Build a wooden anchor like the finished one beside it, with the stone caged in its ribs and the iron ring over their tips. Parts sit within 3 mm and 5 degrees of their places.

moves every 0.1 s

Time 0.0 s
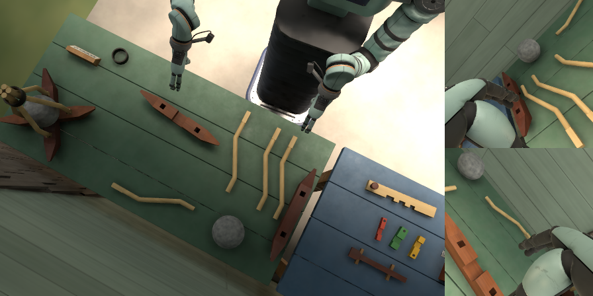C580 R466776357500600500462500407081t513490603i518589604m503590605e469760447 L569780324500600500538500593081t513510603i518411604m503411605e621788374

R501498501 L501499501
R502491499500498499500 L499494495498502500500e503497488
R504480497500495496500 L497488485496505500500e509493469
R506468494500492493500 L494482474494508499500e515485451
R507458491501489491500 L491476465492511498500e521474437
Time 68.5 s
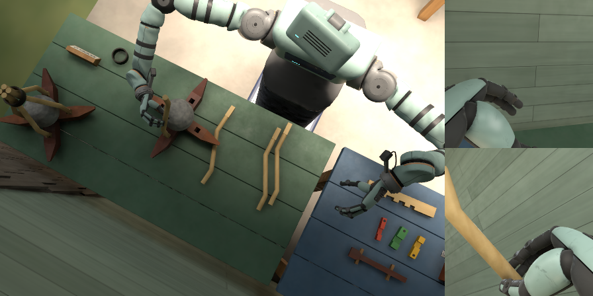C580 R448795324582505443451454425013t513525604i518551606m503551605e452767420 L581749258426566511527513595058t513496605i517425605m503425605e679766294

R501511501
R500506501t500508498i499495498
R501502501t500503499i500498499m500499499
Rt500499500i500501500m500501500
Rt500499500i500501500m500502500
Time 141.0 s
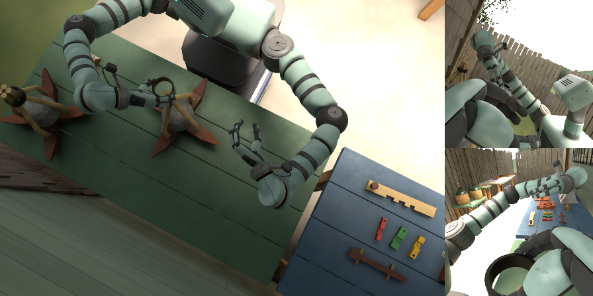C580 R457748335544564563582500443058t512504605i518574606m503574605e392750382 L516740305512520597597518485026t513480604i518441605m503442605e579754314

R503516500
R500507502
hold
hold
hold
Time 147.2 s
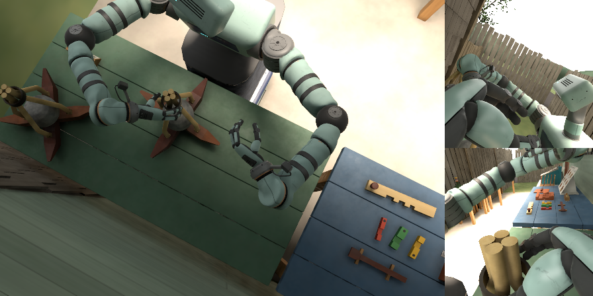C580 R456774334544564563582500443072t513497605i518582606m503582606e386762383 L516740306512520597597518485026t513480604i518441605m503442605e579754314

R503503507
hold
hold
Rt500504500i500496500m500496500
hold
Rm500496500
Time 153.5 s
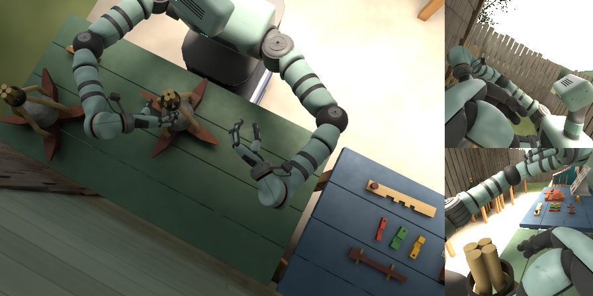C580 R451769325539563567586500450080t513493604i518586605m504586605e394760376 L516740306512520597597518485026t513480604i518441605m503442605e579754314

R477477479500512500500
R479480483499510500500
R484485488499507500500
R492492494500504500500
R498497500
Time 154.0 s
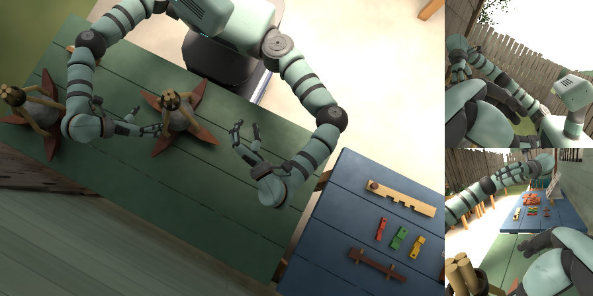C580 R443761317549563561579499438080t513493604i518586605m504586605e398755374 L516740306512520597597518485026t513480604i518441605m503442605e579754314

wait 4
R501499503
hold
hold
hold
R508506510500497500500t500504500i500497500m500496500
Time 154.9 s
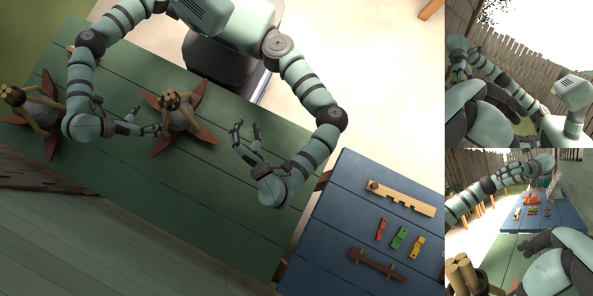C580 R443761317548563561579499438080t513493604i518586605m504586605e398755374 L516740306512520597597518485026t513480604i518441605m503442605e579754314

R516514517500493500500
R521518523500490500500i500497500
R524520526500488500500t500504501m500499500
R520517524499489500500t499500500
R514513521499492500500t500499500
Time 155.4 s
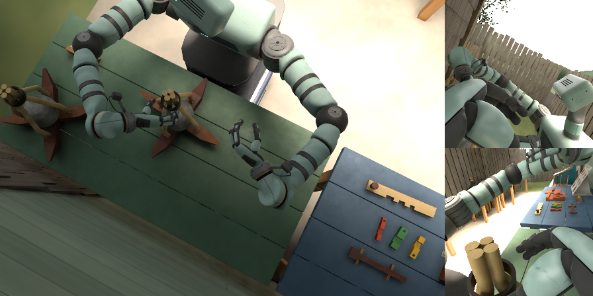C580 R454771329536563568589500453071t513498605i518582606m504582605e394761376 L516740306512520597597518485026t513480604i518441605m503442605e579754314

R511510519499494501500
R508508517499495501500t500499500
R504504511
R501500505500499500500
hold
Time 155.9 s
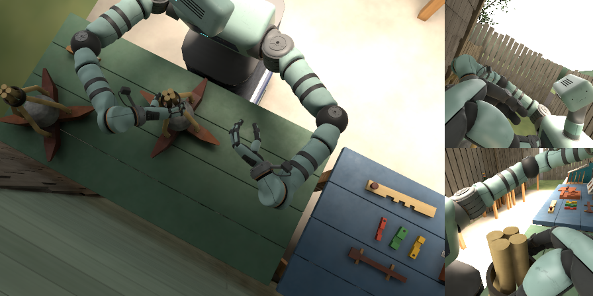C580 R457775335530564570592500460073t513497605i518582606m504582605e392762377 L516740306512520597597518485026t513480604i518441605m503442605e579754314

Rt500502500i500498500m500498500
Rt500504500i500496500m500495500
hold
Rt500503500i500497500m500495500
Rt500503500i500497500m500495500
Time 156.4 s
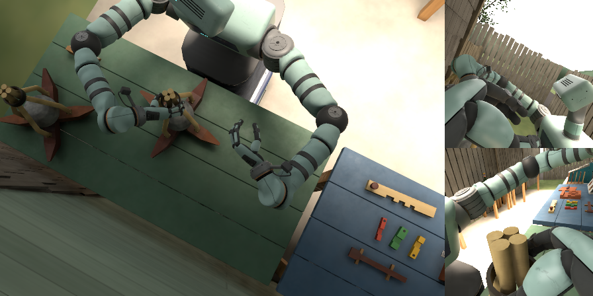C580 R457775335530564570592500460064t513501605i518577606m504577605e392762377 L516740306512520597597518485026t513480604i518441605m503442605e579754314

Rt500503500i500497500m500495500
Rt500503500i500497500m500499500
Rt500498500i500497500m500501500
Ri500497500
Rt500501500i499500500m500499500
Rt500509500i500496500m500496499
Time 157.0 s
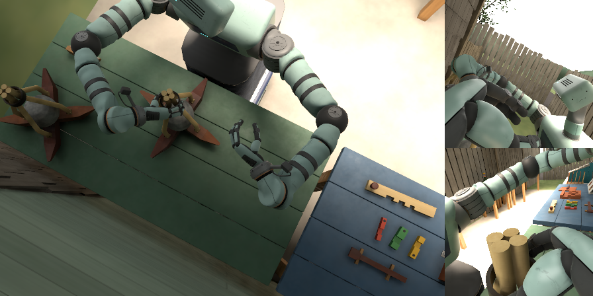C580 R457775335530564570592500460062t513500605i518574606m504576605e392762377 L516740306512520597597518485026t513480604i518441605m503442605e579754314

Rt501516500i500493500m500494499
Rt501517500i500490500
Rt501516499i500490499m500493499
hold
hold
Rt500516499i499491500m500493500
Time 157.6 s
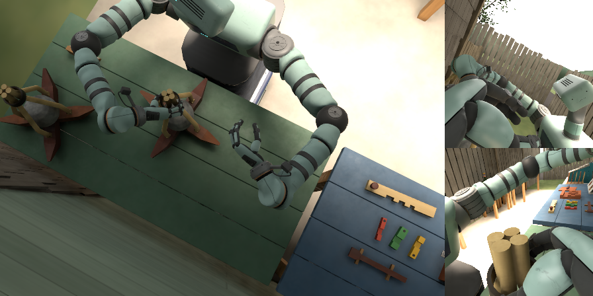C580 R457775335530564570592500460057t513504605i518572605m503574605e392762377 L516740306512520597597518485026t513480604i518441605m503442605e579754314

hold
hold
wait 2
R500498501
hold
hold
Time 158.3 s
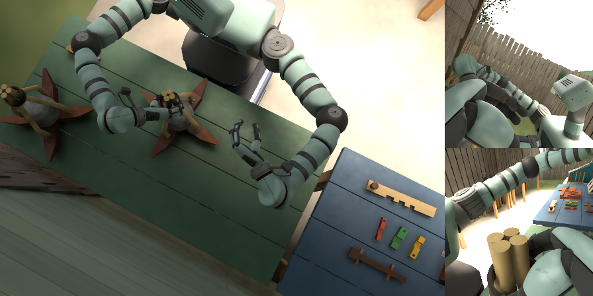C580 R457775335530564570592500460057t512504605i517573605m503574605e392762377 L516740306512520597597518485026t513480604i518441605m503442605e579754314

R500495502
R500493502
R500494503499500501500
R501497504
R501499504499500501500
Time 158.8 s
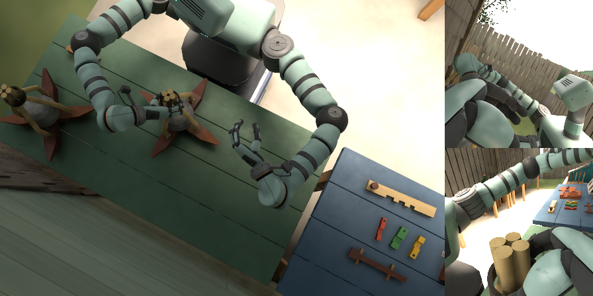C580 R458773335530565570592501460057t512504605i517573605m503574605e392761378 L516740306512520597597518485026t513480604i518441605m503442605e579754314

R500501503
R500502502
R500502502
R500502502
hold
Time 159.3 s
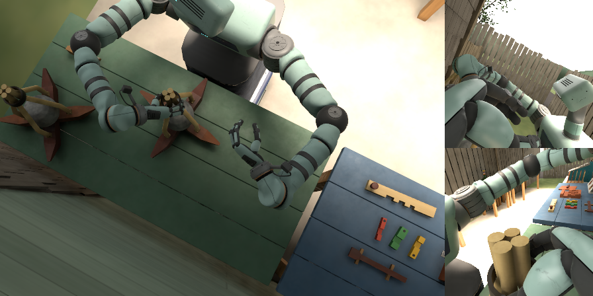C580 R458775336529566570592501460057t512504605i517573605m503574605e392762378 L516740306512520597597518485026t513480604i518441605m503442605e579754314

R500500502
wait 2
Rt501514500i500492500m500494500
R499500501t500510500i500495500m500496500
Rt500503500i500498500m500499500
R500500502t499500500i500501500m500501500
Rt499499500m500501500
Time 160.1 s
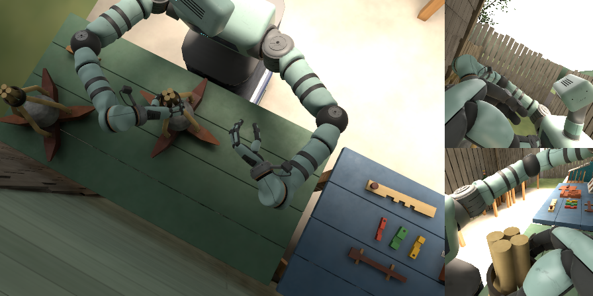C580 R458775335529566569592501460059t513503604i518573605m503575605e392762378 L516740306512520597597518485026t513480604i518441605m503442605e579754314

Rt499498500i500502500m500502500
Rt500498500i499502500m500503500
Rt500496500i499506500m500505500
Rt500497500i500505500
hold
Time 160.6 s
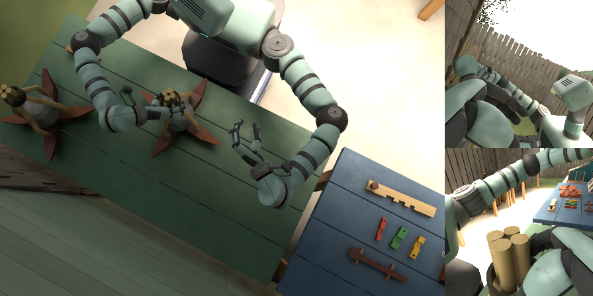C580 R458776335529566569592501460070t513498604i518580605m503580605e392762378 L516740306512520597597518485026t513480604i518441605m503442605e579754314

hold
R499497501t500498500i500504500m500503500
R495492494500503500500t500495500i500506500m500505500
R491487487500505500500
R488484483499506500500
R486483482500508500500
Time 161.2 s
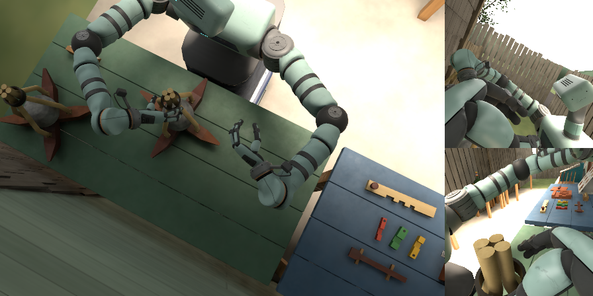C580 R454771330534566567589501454080t513493604i518586605m503585605e394759377 L516740306512520597597518485026t513480604i518441605m503442605e579754314

R481480480500510500500
R477477478499512500500
R480479482500510500500
R485485488500508500500
R492492494
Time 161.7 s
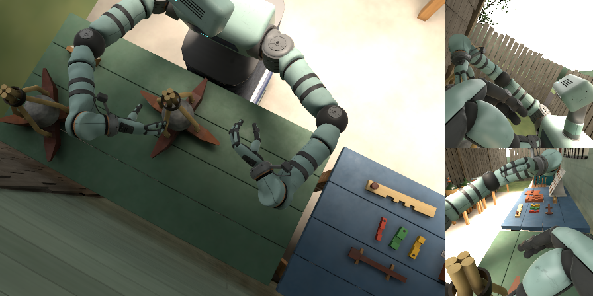C580 R445762319545565561580501440080t513493604i518586605m503585605e398754375 L516740306512520597597518485026t513480604i518441605m503442605e579754314

hold
hold
hold
hold
R507505510500497500500t500503500i500499500m500498500
R515513518500493500500t500504500i500497500m500496500
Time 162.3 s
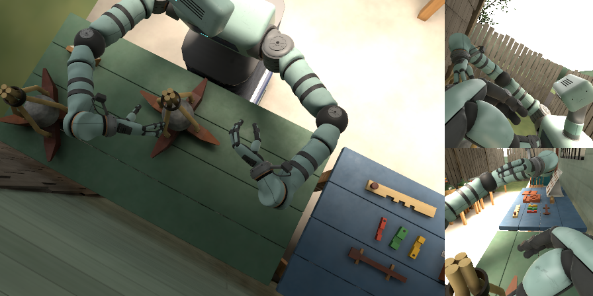C580 R445762319545566560580501439079t513493604i518585605m503585605e397755375 L516740306512520597597518485026t513480604i518441605m503442605e579754314

R521518523500489500500i500497500
R523520526500488500500t500503501i500499500m500499500
R519518524500490499500t500509501i500496501m500498500
R514514521500492499500t500501500i500499500m500499500
R510512519501493499500t500499500m500499500
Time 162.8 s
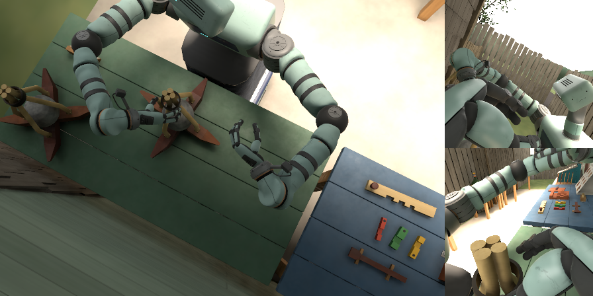C580 R455772331533565568590501456067t513502605i518581606m503581605e393760377 L516740306512520597597518485026t513480604i518441605m503442605e579754314

R507510516501495499500t500495499m500501500
R504505510501497499500
hold
hold
Rt500502500i500498500m500498500
Rt500505500i500496500m500495500
